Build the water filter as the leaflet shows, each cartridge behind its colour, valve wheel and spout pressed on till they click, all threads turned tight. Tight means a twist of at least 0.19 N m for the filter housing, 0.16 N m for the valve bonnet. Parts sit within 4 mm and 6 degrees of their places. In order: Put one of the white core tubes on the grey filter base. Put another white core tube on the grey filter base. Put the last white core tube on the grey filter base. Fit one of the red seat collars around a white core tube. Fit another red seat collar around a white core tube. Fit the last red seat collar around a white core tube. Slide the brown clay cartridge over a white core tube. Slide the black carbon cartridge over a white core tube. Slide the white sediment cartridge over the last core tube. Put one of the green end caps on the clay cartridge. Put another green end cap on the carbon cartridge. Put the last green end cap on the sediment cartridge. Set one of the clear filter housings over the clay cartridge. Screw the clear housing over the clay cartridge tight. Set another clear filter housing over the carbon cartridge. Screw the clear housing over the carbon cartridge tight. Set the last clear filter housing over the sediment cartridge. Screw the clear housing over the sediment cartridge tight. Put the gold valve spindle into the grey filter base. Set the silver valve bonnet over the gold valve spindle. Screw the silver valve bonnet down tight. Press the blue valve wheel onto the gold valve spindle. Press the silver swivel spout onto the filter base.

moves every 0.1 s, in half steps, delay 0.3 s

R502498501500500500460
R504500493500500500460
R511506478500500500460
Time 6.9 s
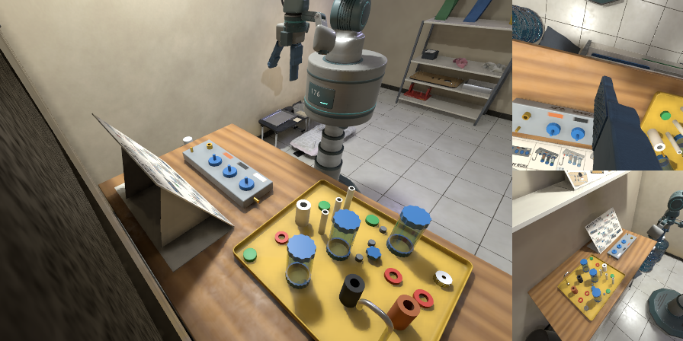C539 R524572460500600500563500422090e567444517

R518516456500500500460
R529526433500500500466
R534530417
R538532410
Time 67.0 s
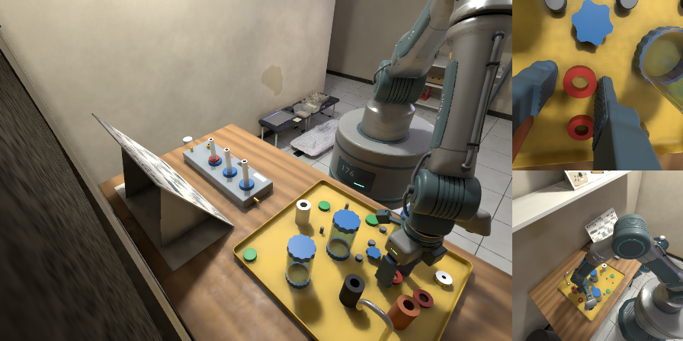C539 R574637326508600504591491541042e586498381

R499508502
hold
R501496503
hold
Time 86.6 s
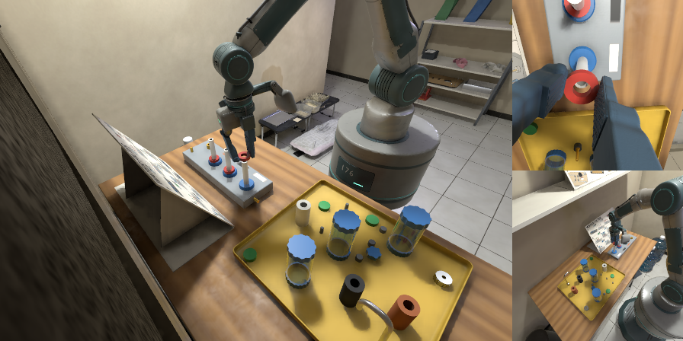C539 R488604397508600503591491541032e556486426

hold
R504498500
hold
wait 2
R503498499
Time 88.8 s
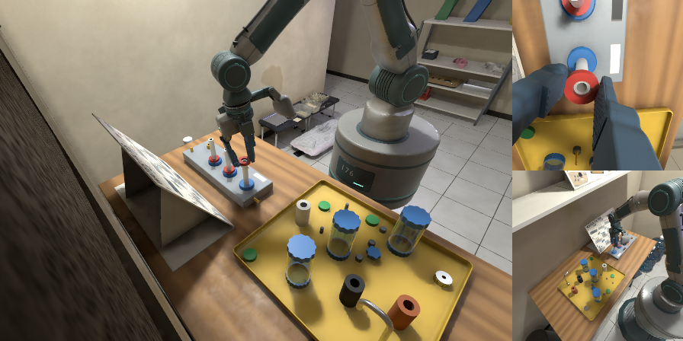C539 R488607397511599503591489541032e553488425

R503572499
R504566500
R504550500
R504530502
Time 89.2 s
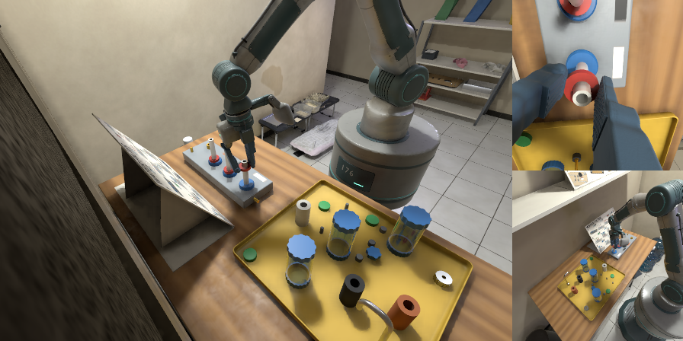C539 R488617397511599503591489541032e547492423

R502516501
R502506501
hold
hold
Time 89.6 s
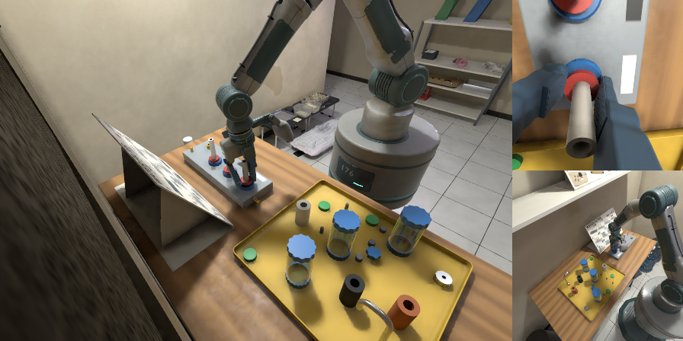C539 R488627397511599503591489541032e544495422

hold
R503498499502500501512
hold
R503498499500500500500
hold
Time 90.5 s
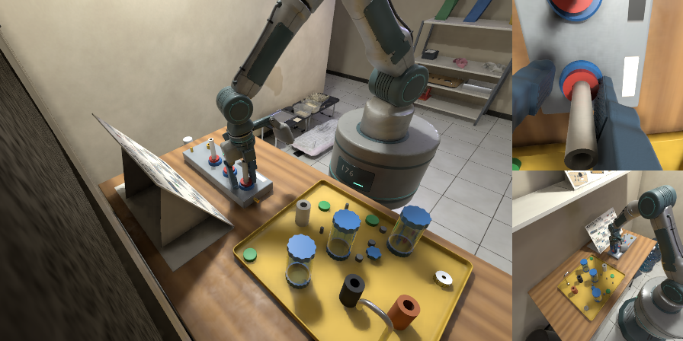C539 R488627397511599504591489541044e544495421

R504498502500500500503
R507496503
R507484503
R506470502
R504456502
R503444499
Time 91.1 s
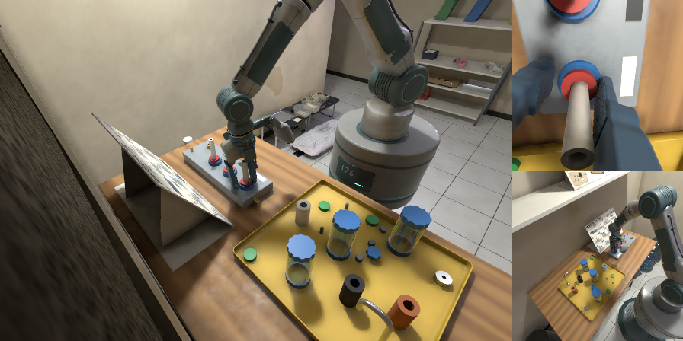C539 R489626398511599504591489541047e544494422

R503438499
R503438499
R502440501
R504438500
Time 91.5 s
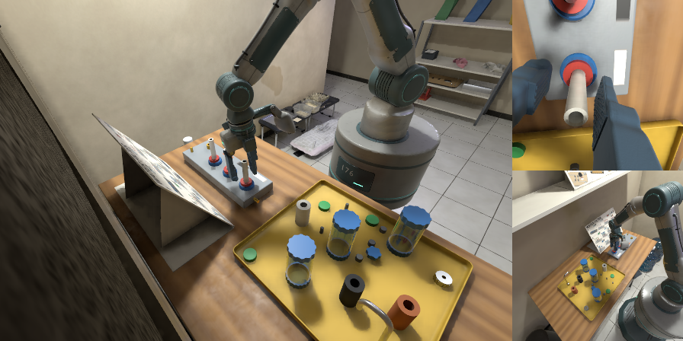C539 R489616397510599504591489541047e550490424

R510434491
R519432480499500502500
R538440455
R557452435499500502500
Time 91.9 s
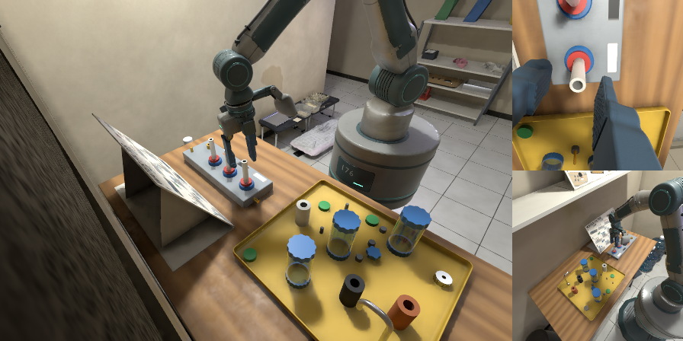C539 R489603397511599504591489541047e556486426

R570470421499500502500
R573482418499500502500
R574492416499500502500
R573496414497500501500
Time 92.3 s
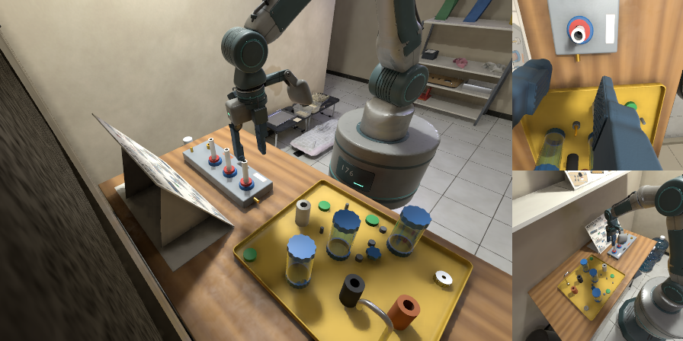C539 R499594385509600503591491541047e565481424

R573500414497500503500
R573502416
R573506416497500501500
R573510416497500501500
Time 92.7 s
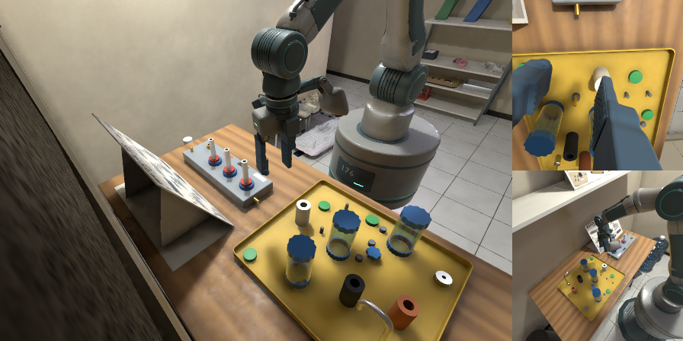C539 R514593367506600503591493541047e573480419

R573512416497500501500
R571514415497500503500
R572518416
R572518416497498501500
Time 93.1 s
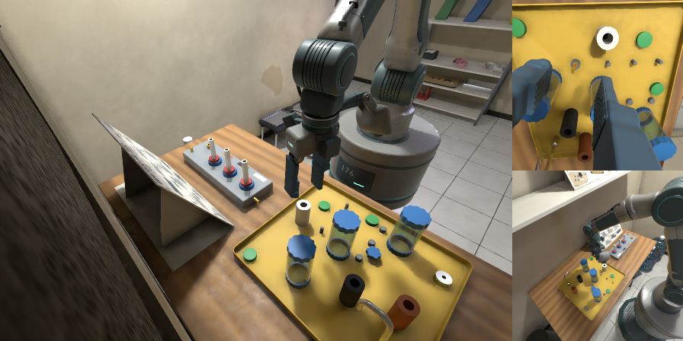C539 R530595349505600503591495541047e577481412

R569520417497498501500
R570520417497500503500
R570524417
R570524417497500501500
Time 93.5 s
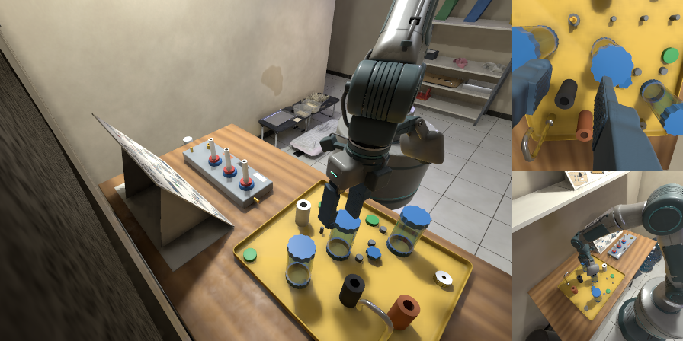C539 R544599331503600502591497541047e581484402

R568534421497500501500
R564540426
R552552438497500501500
R538556456
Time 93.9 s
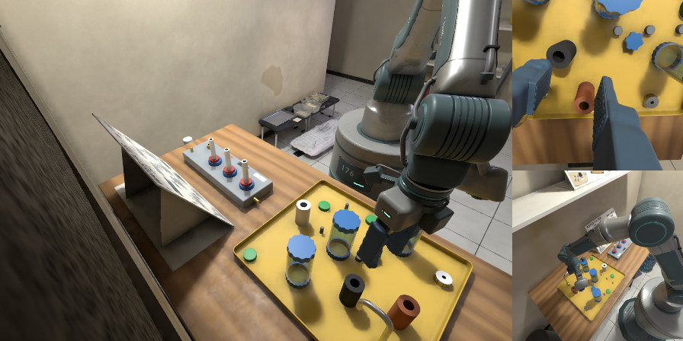C539 R559604314501600502591499541047e585490391

R520550476
R506534492
R502516501
R501504503497500501500
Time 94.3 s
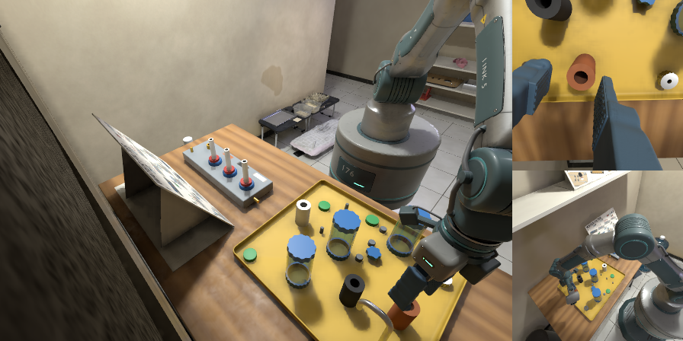C539 R567615304500600501591500541047e588497380

hold
hold
hold
hold
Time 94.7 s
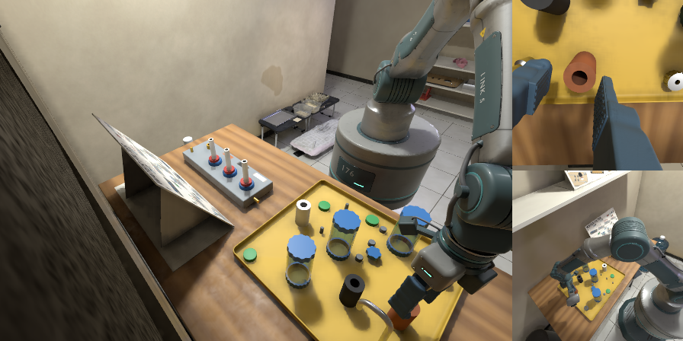C539 R568618304500600500591500541047e588498380

R498496504
hold
R498496504
hold
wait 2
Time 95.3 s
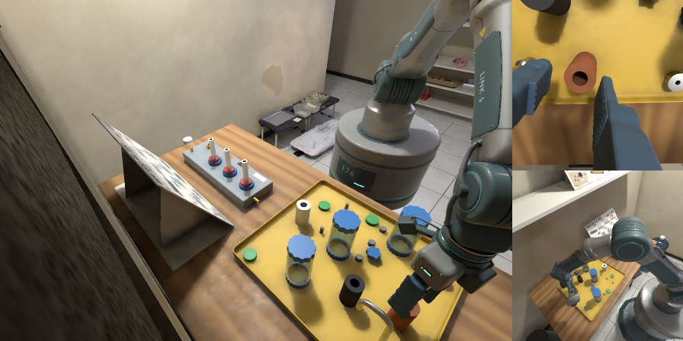C539 R567618304500600500591500541047e587498380

R499512502
R500528500
R500544500
R501548503
R498540504
R498526504
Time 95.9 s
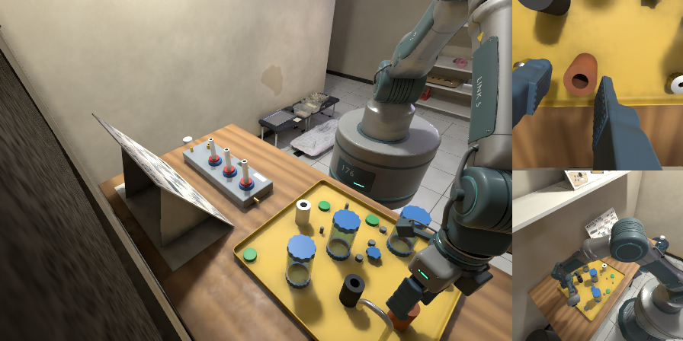C539 R567622303500600500591500541047e587501377

R499512502
hold
hold
hold
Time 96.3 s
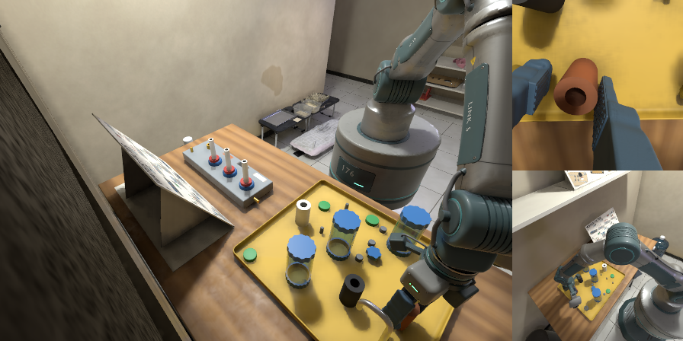C539 R567630304500600500591500541047e586504374

R499496502500500500460
R499496502500500500460
R501496503500500500460
R501498503498500499462
hold
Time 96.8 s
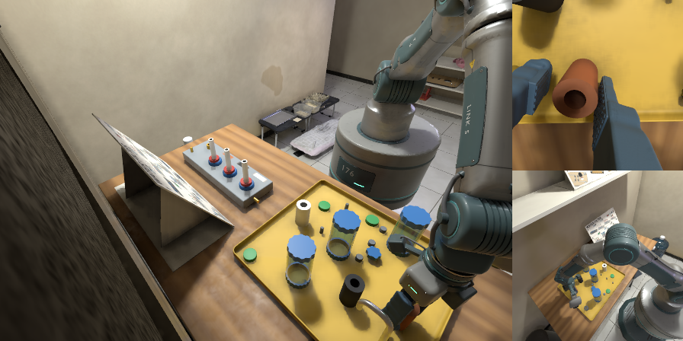C539 R567630303500600500591500541038e586504374

hold
R500488504
R498472504
R494444508500500500500
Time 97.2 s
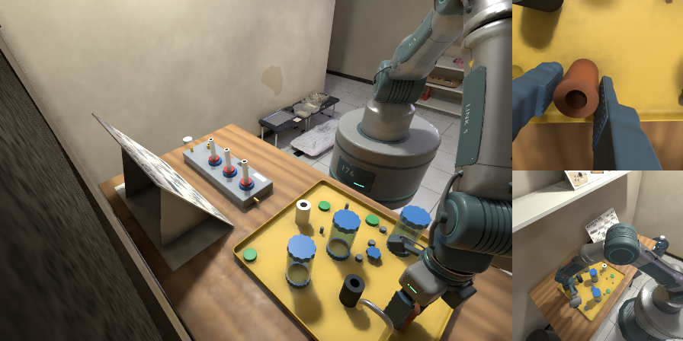C539 R567630303500600500591500541037e586504375

R488418517
R476406533
R462410549
R450420561
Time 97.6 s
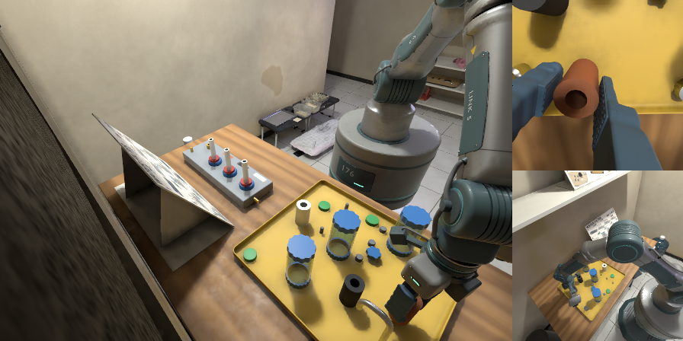C539 R566620305500600500591500541037e586499379

R442432568
R437444575
R435454580
R433460584
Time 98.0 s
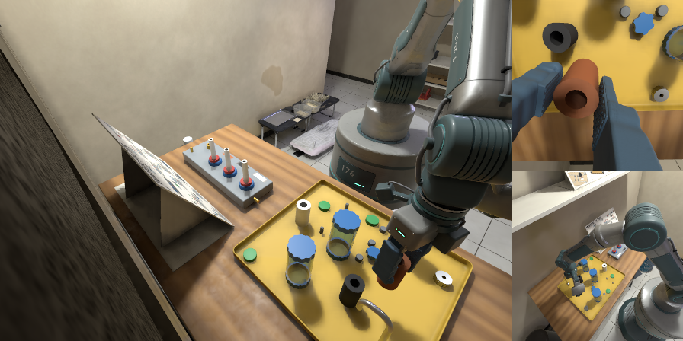C539 R556604316500600499591500541037e584489393

R431464583
R430466585
R430470585
R430472585
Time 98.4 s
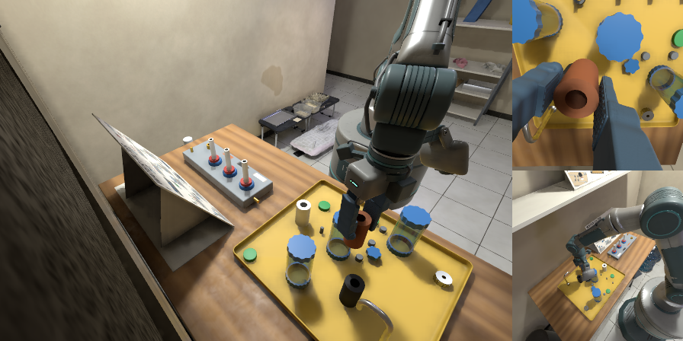C539 R542596332500600499591500541037e582482405

R428474586
R428476586
R428480586
R428482586
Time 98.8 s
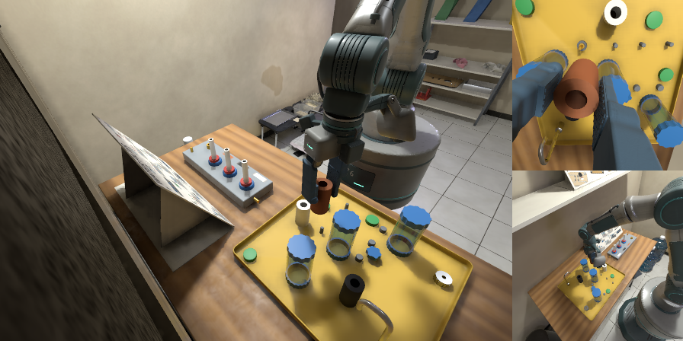C539 R527590349501600499591500541037e579479415

R428484586
R428486586
R428486586
R428488586
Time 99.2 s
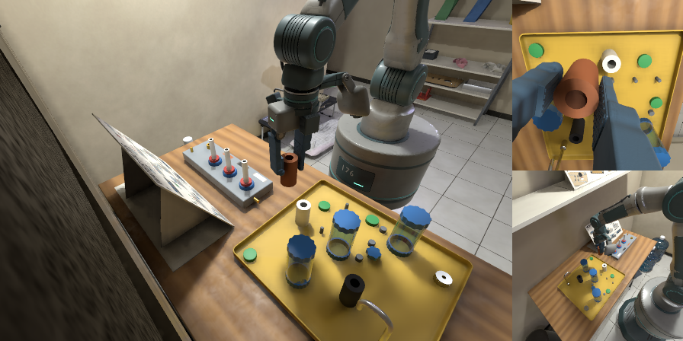C539 R512587367501600499591500541037e576478423

R428490586
R428490586
R426490585
R428492586
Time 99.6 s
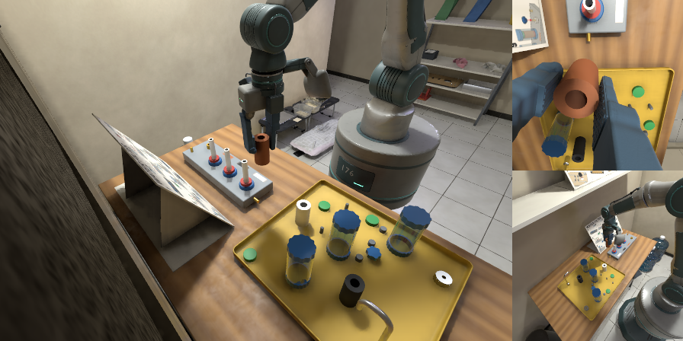C539 R497585385501600499591500541037e572478428

R428494586
R428494586
R428498586
R429504584
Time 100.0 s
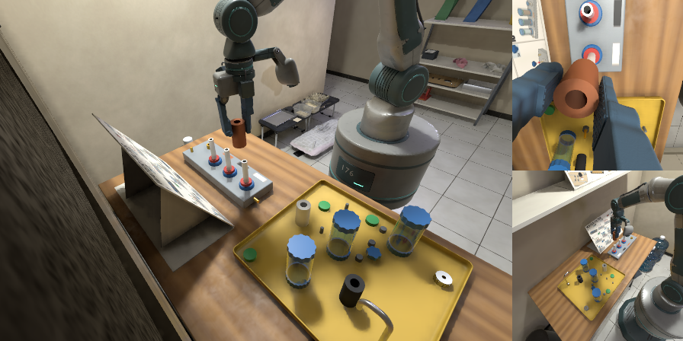C539 R482583402501600499591500541037e564480433

R429514582
R438528573
R451542559
R469546539
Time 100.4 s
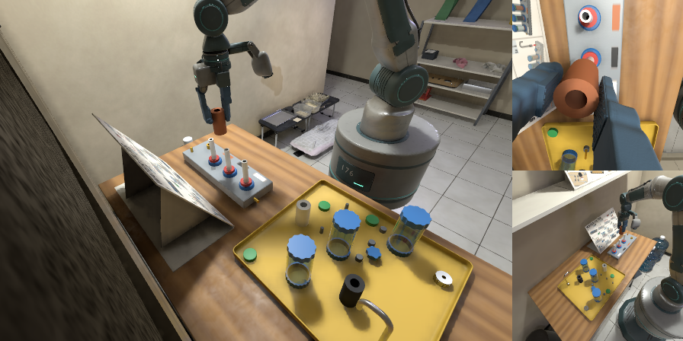C539 R467585420501600499591500541037e554485437

R485538518
R497522503
R503508499
R503500499
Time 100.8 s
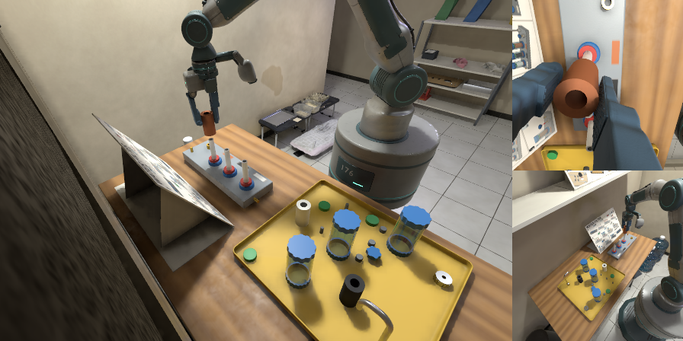C539 R459594429500600499591500541037e546490440

hold
hold
hold
hold
R506496496
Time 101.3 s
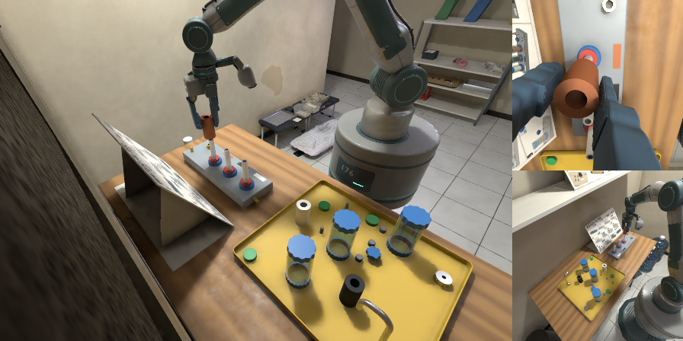C539 R459595429500600500591500541037e545490440

hold
R505496498
hold
hold
R504498500
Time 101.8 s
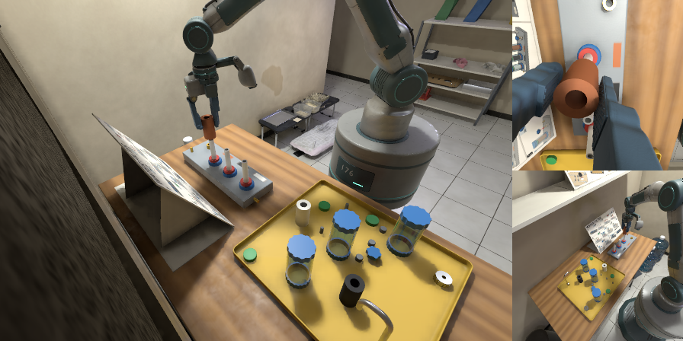C539 R459595428500600500591500541037e546490440

R503502499502500501500
R503506499
R503508499
R504508502
R502508501
R503506499
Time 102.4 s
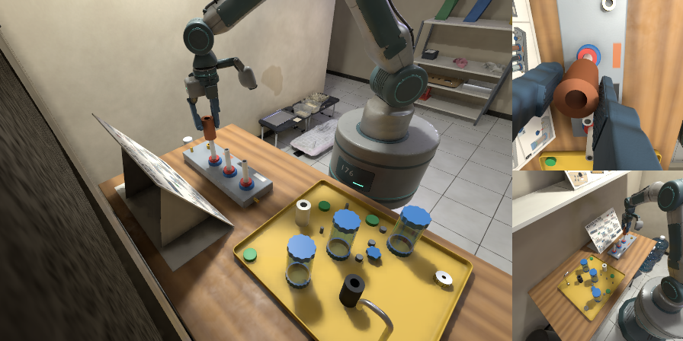C539 R460597428500600500591500541037e545490439

hold
hold
hold
R502512501
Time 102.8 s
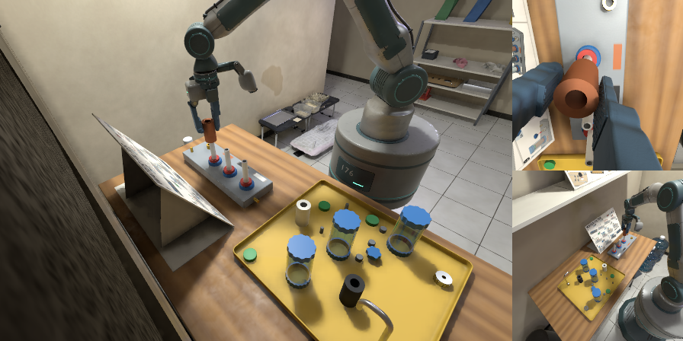C539 R460599428500600500591500541037e545491439

R502530501
R502552501
R503562499
R503558499
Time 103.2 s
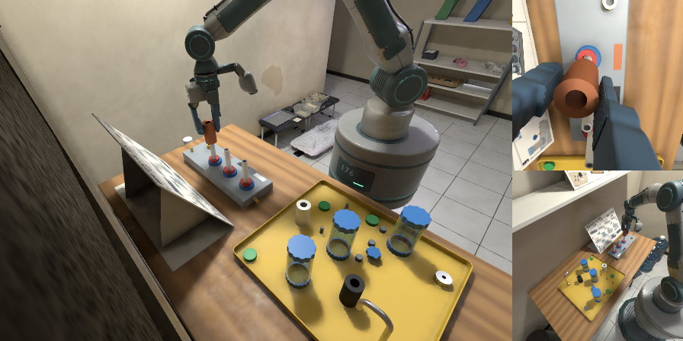C539 R459602428500600500591500541037e543492439

R503542499
R504526500
R504514500
R502504501
